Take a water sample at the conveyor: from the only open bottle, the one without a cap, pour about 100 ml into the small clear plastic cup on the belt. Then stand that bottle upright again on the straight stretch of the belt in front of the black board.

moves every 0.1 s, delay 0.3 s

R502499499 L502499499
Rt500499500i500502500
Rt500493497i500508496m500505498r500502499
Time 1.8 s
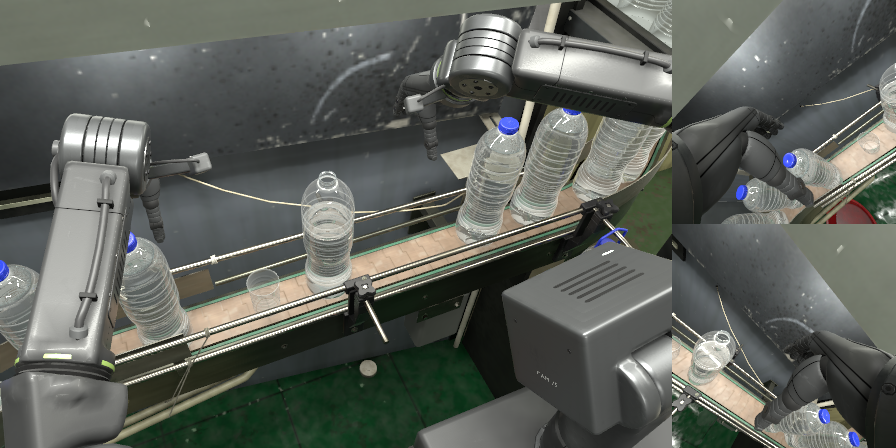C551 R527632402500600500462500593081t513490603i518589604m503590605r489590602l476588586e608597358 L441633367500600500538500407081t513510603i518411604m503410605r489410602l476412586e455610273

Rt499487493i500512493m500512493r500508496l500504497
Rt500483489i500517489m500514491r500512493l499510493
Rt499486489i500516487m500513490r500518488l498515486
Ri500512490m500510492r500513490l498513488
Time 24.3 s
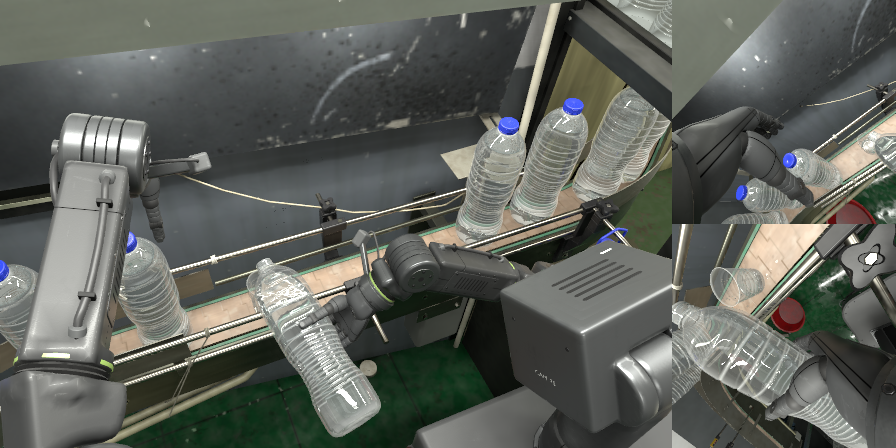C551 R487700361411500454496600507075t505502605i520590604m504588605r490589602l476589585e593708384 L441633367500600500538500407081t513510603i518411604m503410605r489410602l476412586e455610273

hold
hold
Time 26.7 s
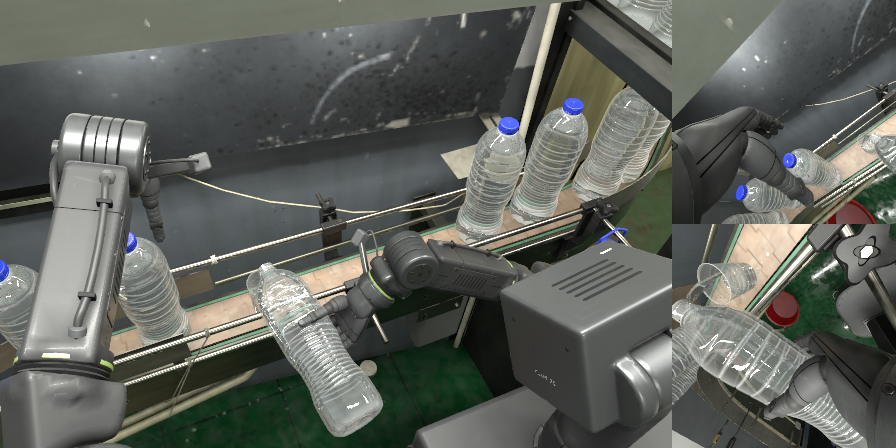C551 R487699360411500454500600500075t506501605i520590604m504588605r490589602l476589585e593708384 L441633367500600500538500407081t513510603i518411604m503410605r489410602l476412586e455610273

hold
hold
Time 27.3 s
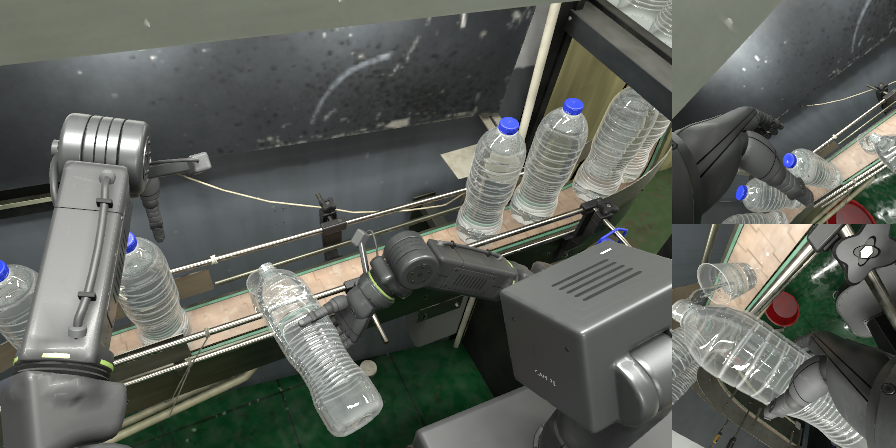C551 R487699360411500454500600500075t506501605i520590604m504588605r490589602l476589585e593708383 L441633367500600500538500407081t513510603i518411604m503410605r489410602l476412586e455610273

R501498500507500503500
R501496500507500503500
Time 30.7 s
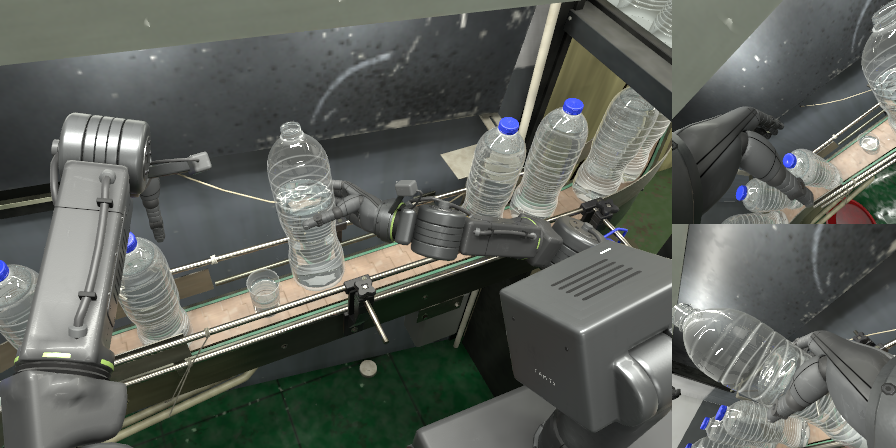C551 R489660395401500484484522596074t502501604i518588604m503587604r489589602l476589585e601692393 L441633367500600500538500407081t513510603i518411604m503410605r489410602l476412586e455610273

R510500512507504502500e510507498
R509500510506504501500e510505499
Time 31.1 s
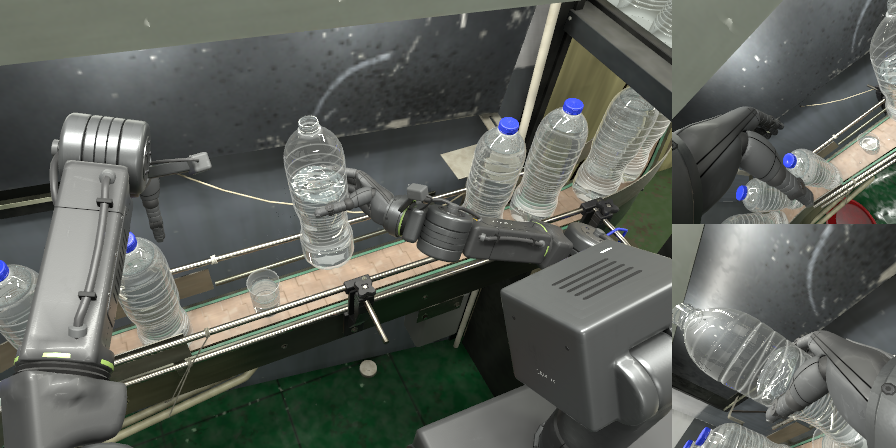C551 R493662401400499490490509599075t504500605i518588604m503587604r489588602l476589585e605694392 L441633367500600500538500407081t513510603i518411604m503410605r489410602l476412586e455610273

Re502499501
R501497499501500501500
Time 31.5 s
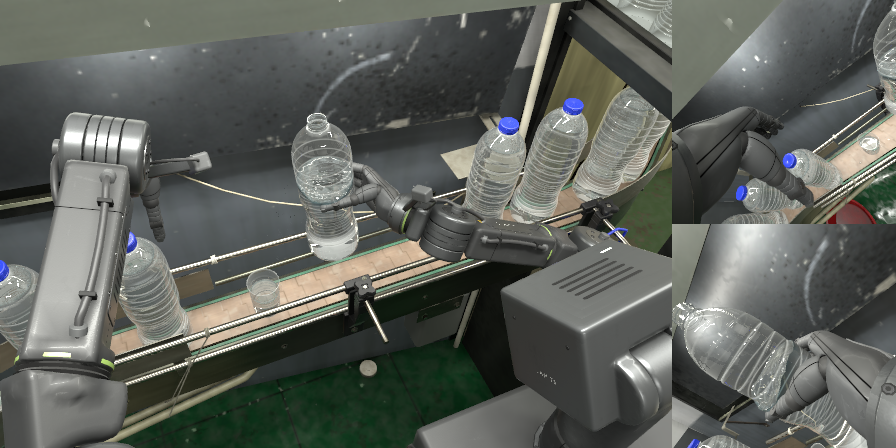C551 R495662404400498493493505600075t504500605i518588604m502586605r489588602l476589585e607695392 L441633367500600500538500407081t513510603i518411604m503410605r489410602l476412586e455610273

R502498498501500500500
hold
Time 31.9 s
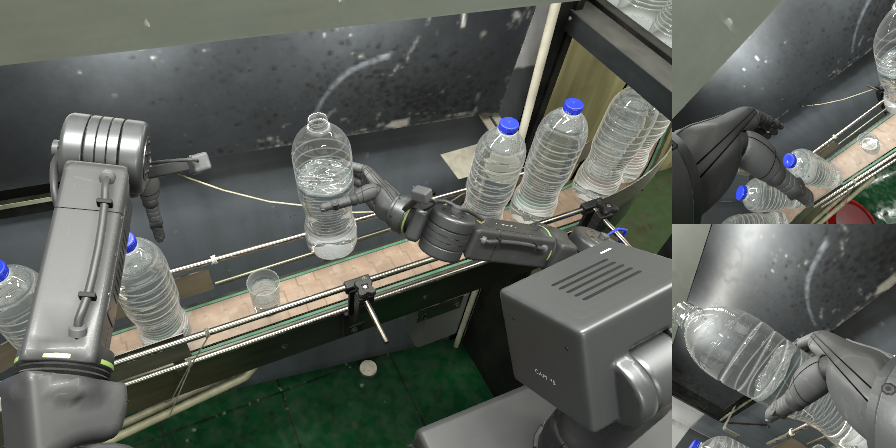C551 R495662404400498493493504600075t504500605i518588604m502586605r489588602l476589585e607695392 L441633367500600500538500407081t513510603i518411604m503410605r489410602l476412586e455610273

R503508499499500502500
R504518499499500503500e502526487
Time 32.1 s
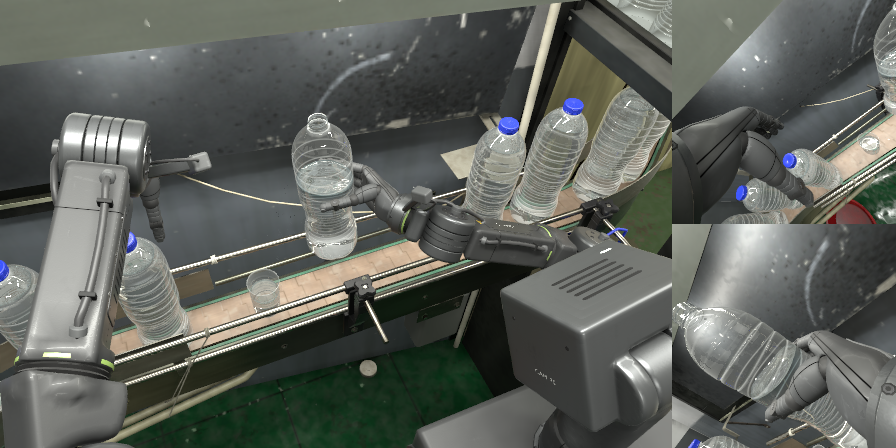C551 R495662404400498493493504600075t504500605i518588604m502586605r489588602l476589585e607695392 L441633367500600500538500407081t513510603i518411604m503410605r489410602l476412586e455610273

R504526499498500503500
R504535500498500503500
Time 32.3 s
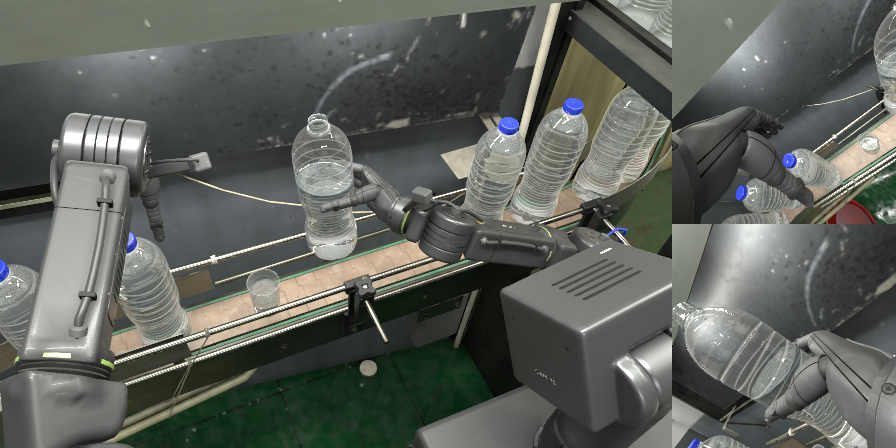C551 R495663404400497493493504600075t504500605i518588604m502586605r489588602l476589585e607697391 L441633367500600500538500407081t513510603i518411604m503410605r489410602l476412586e455610273

R503540500498500502500e504539474
R503542499499500502500e504538472
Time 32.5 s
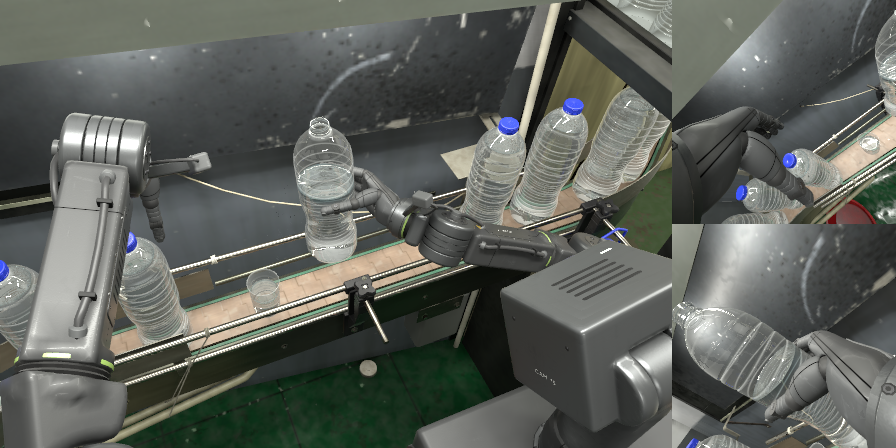C551 R495667404400495493493505600075t504500605i518588604m502586605r489588602l476589585e608703388 L441633367500600500538500407081t513510603i518411604m503410605r489410602l476412586e455610273

R503540499499500501500e505532474
R503534498e505522481
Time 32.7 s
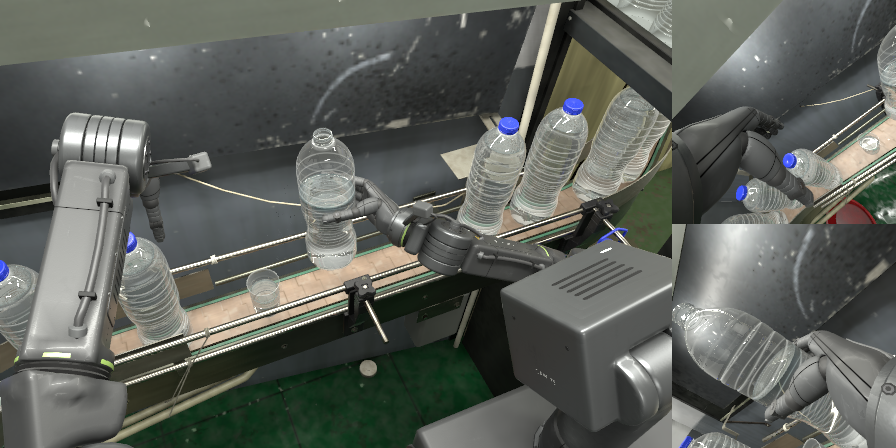C551 R496674404400494493493506600075t504500605i518588604m502586605r489588602l476589585e609709384 L441633367500600500538500407081t513510603i518411604m503410605r489410602l476412586e455610273

R502528498e504515486
R501520498e502510490
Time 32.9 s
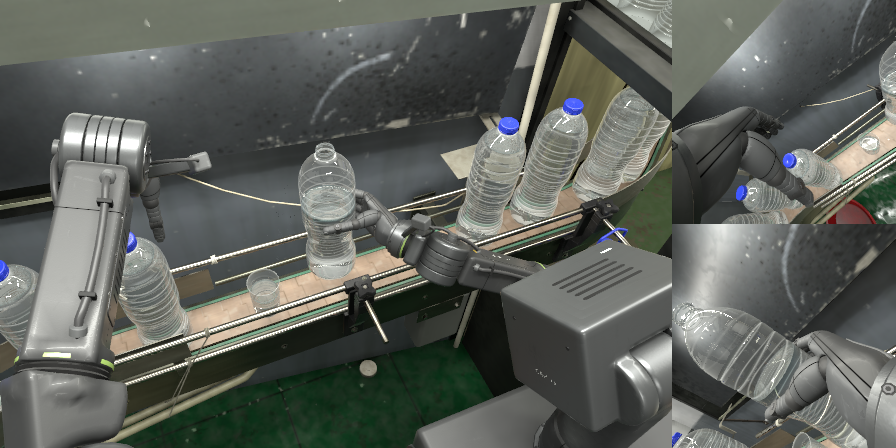C551 R496681404401492493492507599075t504500605i518588604m502586605r489588602l476589585e609716379 L441633367500600500538500407081t513510603i518411604m503410605r489410602l476412586e455610273

R501514499e501507493
R501509499e501504495
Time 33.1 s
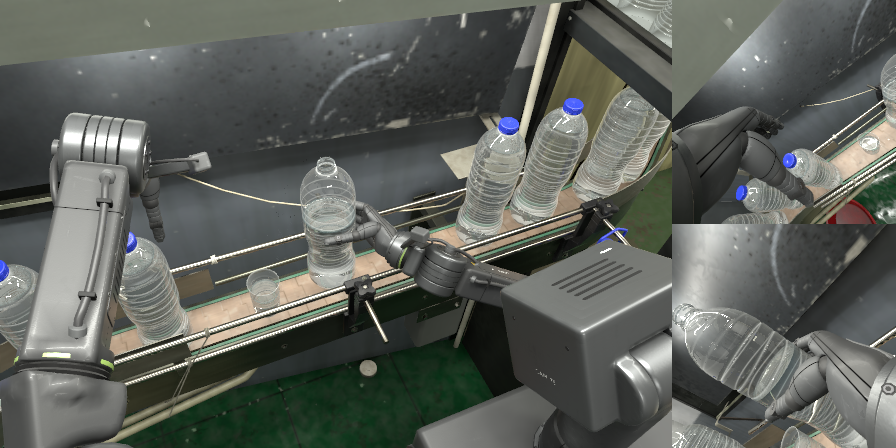C551 R496688404401492493492507599075t504500605i518588604m502586605r489588602l476589585e610719376 L441633367500600500538500407081t513510603i518411604m503410605r489410602l476412586e455610273

R502505499e501502497
R502502499e500501499
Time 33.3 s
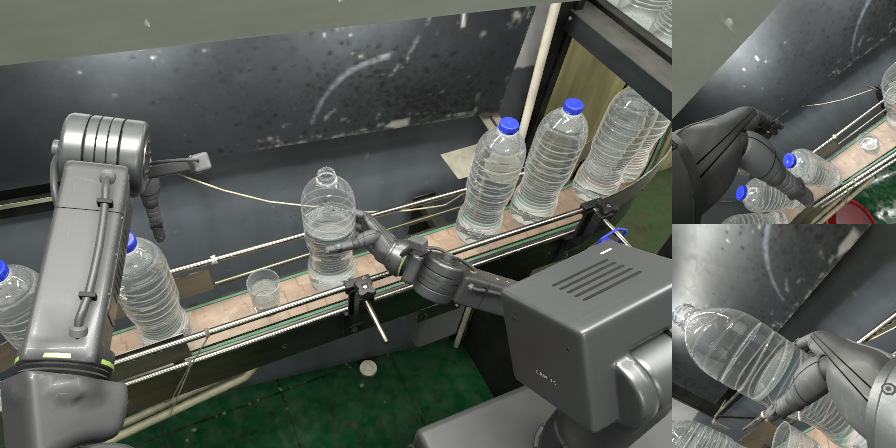C551 R496692404401492493492507599075t504500605i518588604m502586605r489588602l476589585e611720374 L441633367500600500538500407081t513510603i518411604m503410605r489410602l476412586e455610273

Re500501500
R501500499
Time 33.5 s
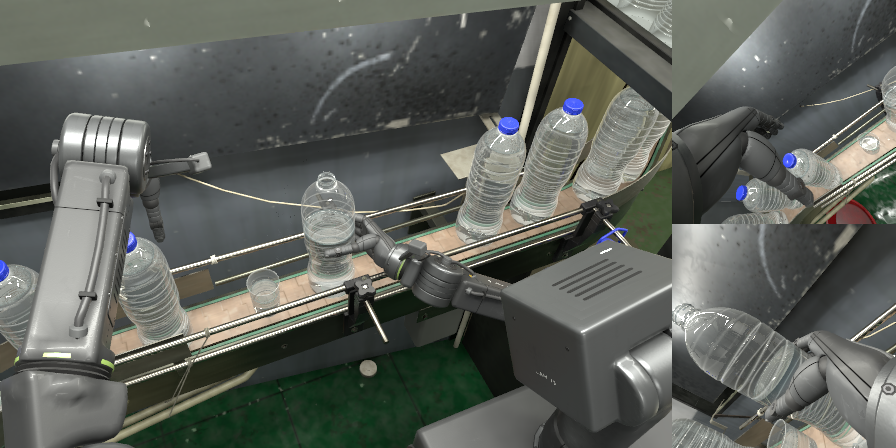C551 R496694404401492493492507599075t504500605i518588604m502586605r488588602l476589585e611721373 L441633367500600500538500407081t513510603i518411604m503410605r489410602l476412586e455610273

hold
hold
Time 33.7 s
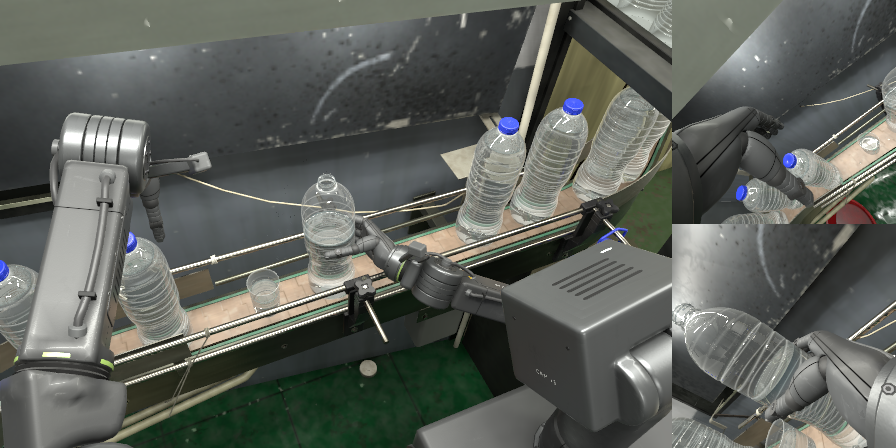C551 R496694404401492493492507599075t505500605i518588604m503586605r489587602l476589585e611721373 L441633367500600500538500407081t513510603i518411604m503410605r489410602l476412586e455610273

R501500499t508533499i499481503m501486500r501496501l500502499
Rt507510502i499496501m500500499r501505498l500506496
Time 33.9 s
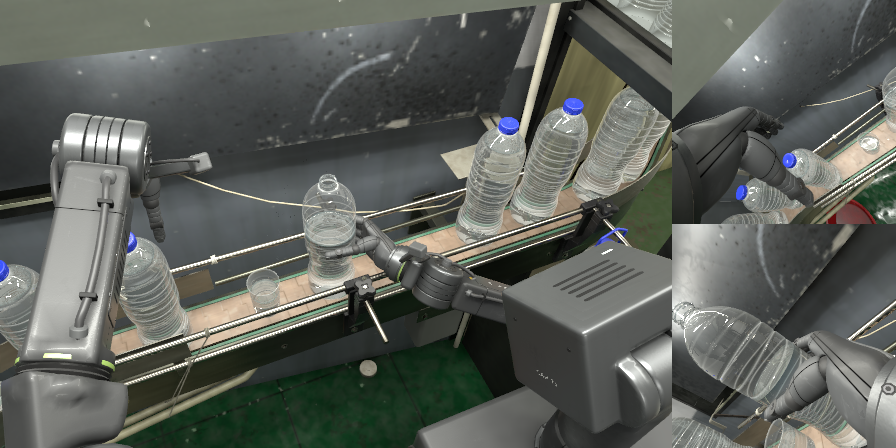C551 R496694404401492493492507599075t505500605i518588604m503586605r489587602l476589585e611722373 L442633367500600500538500407081t513510603i518411604m503410605r489410602l476412586e455610273

Rt507484495i499511494m500512495r500514493l500510492
Rt508476490i499514492m500517492r500517491l499510491
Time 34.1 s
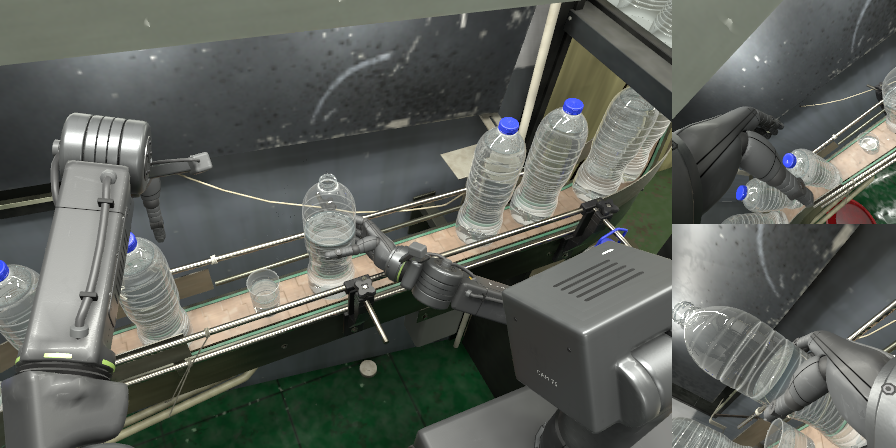C551 R496695404401492493492507599075t506500605i518588605m503586605r489587602l476589585e611722373 L442633367500600500538500407081t513510603i518411604m503410605r489410602l476412586e455610273

Rt507474486i499513491m500517491
Rt501485491i500510494m500509495r500506496
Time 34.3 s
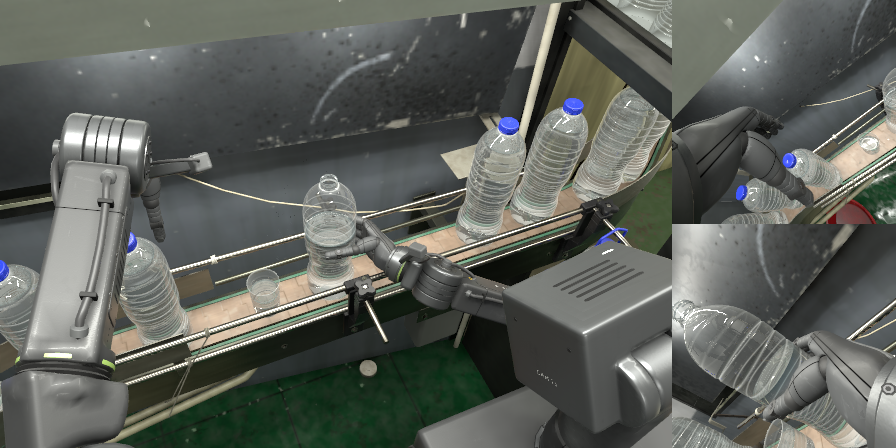C551 R496695404401492493492507599078t507498605i518589604m503588604r490590601l476593582e611722373 L442633367500600500538500407081t513510603i518411604m503410605r489410602l476412586e455610273

Rt498496496i500505497
Rt498501500
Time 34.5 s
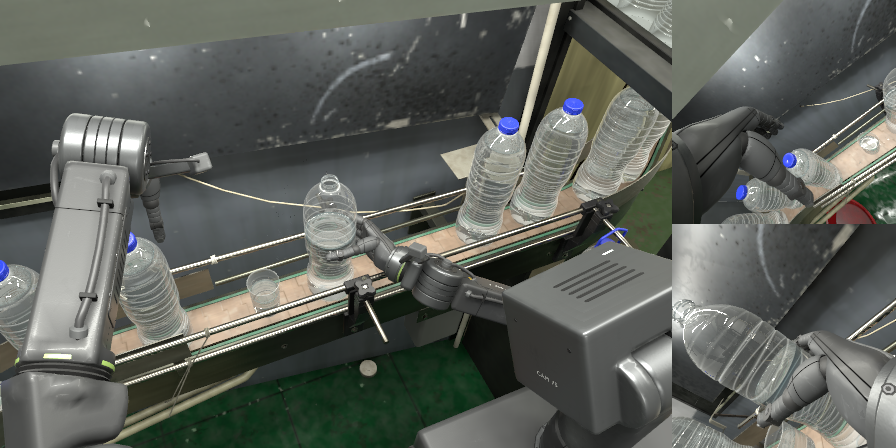C551 R496694404401492493492507599081t514482600i518598599m503600599r489602595l476599576e611722373 L442633367500600500538500407081t513510603i518411604m503410605r489410602l476412586e455610273

Rl500500501
hold
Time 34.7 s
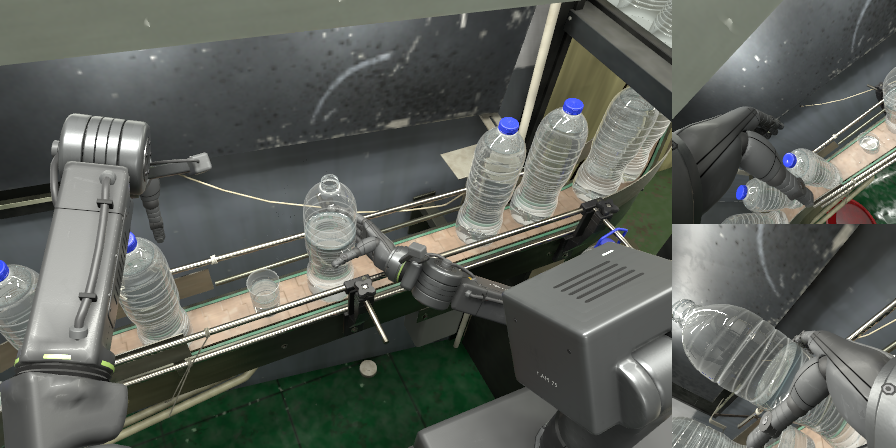C551 R496695404401492493492507599081t514472593i517604595m503605595r489605593l475601574e611722373 L441633367500600500538500407081t513510603i518411604m503410605r489410602l476412586e455610273

Rl501500500
hold
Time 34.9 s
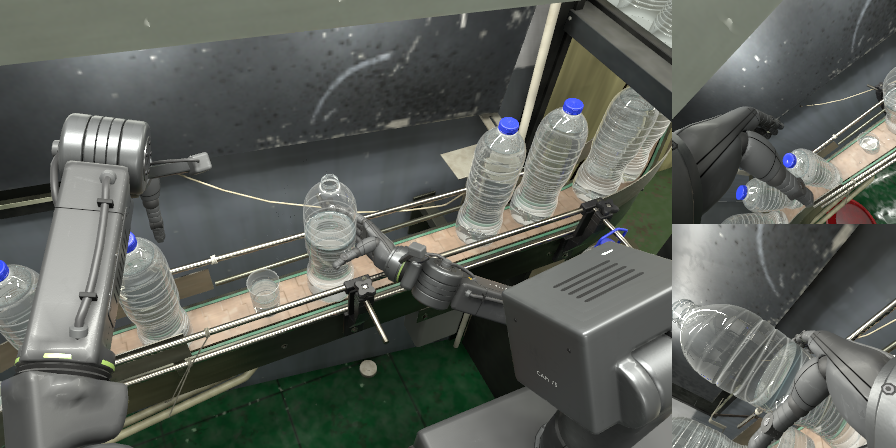C551 R496695404401492493492507599081t513473593i517605594m503605595r489605592l475601574e611722373 L441633367500600500538500407081t513510603i518411604m503410605r489410602l476412586e455610273

Rl500500499
hold
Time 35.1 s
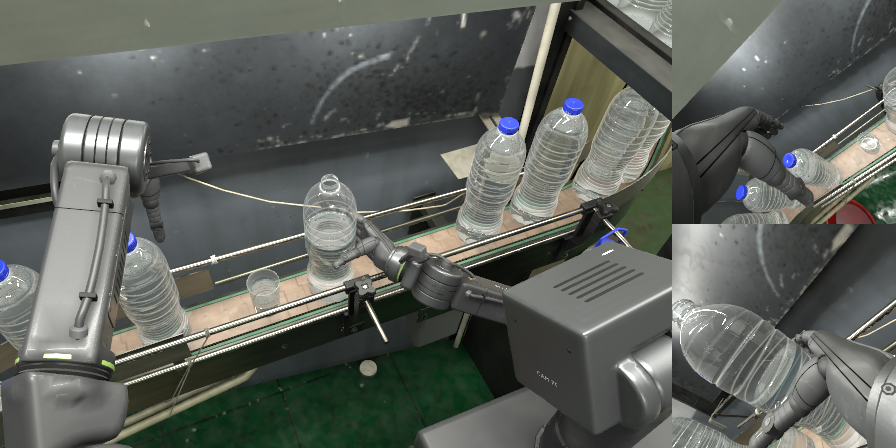C551 R496695404401492493492507599081t513474593i517605594m503605595r489605592l475601575e611722373 L441633367500600500538500407081t513510603i518411604m503410605r489410602l476412586e455610273

hold
R509496500501500500500l500501500e508495504
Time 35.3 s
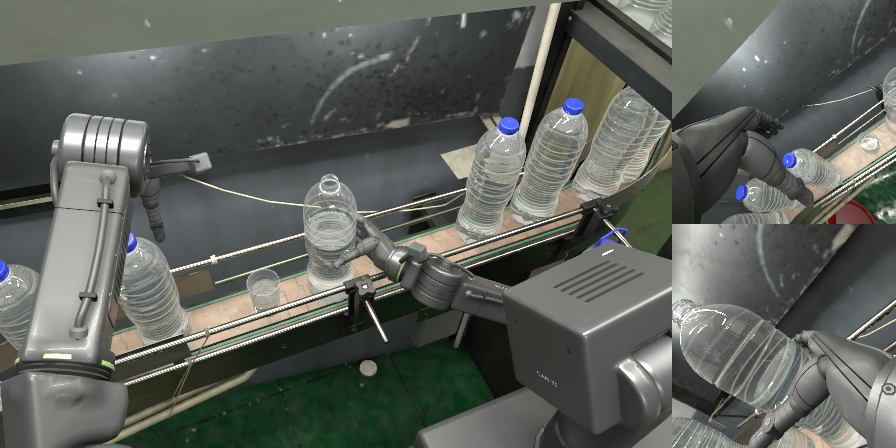C551 R496695404401492493492507599081t513474593i517605594m503605595r489605592l476601575e611722373 L441633367500600500538500407081t513510603i518411604m503410605r489410602l476412586e455610273

R516493500502500498500e516491507
R524490500504500497500e524487509
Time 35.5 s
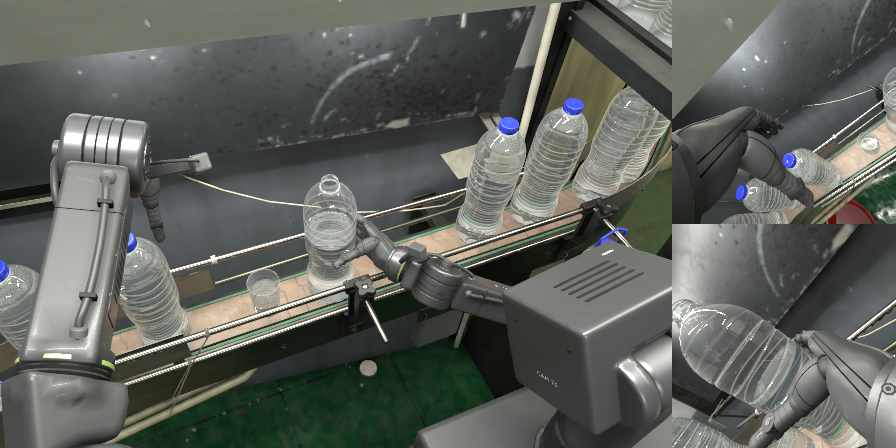C551 R496695404401492493492507599081t513474593i517605594m503605595r489605592l475601574e611722373 L441633367500600500538500407081t513510603i518411604m503410605r489410602l476412586e455610273

R528488500504501496500e527485510
R530482497505502495500
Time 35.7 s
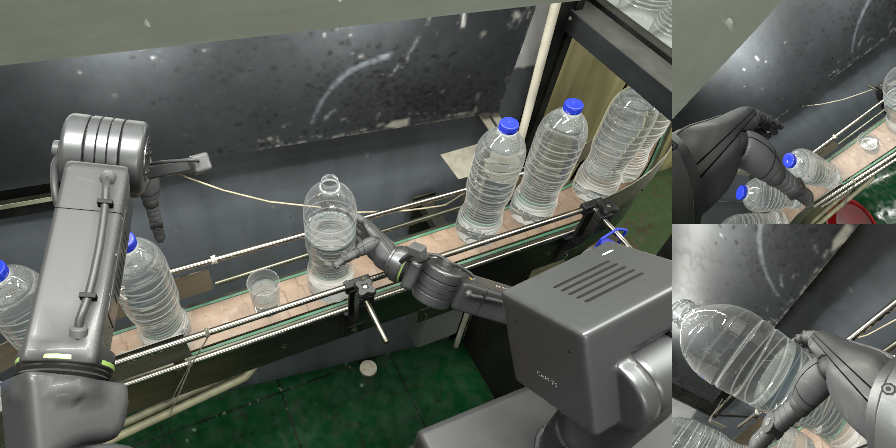C551 R497694404401493493492507599081t513474593i517605594m503605595r489605592l475602574e613720374 L441633367500600500538500407081t513510603i518411604m503410605r489410602l476412586e455610273

R531476494504503494500
R528468487503505493500
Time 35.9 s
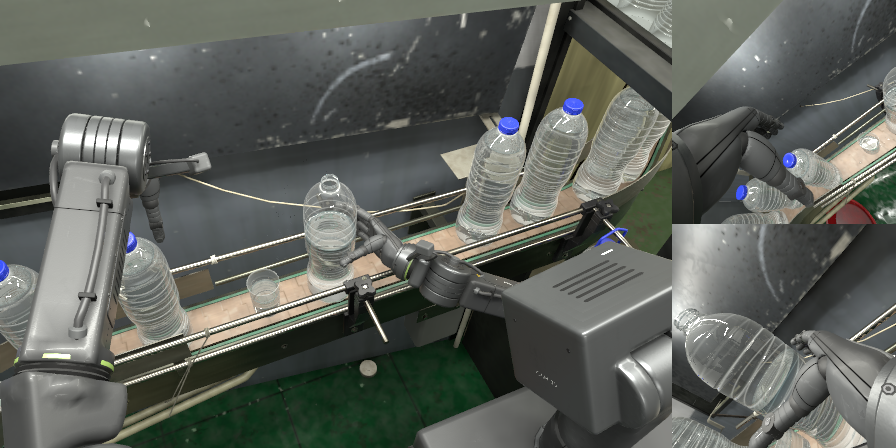C551 R502693404400495493493505600081t513474593i517605594m503605595r489605592l475602574e618718376 L441633367500600500538500407081t513510603i518411604m503410605r489410602l476412586e455610273

R525463482502507492500
R520462479501508492500e497478517
